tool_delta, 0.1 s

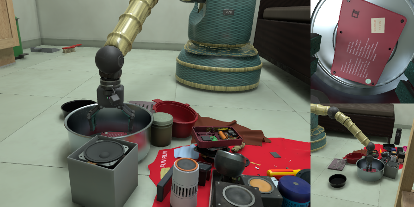R -137 375 747, 0 100 -2, -100 0 -5, 112. Camera 449, 1 35 94, 100 -2 0

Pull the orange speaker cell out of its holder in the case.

R500499446500499500500
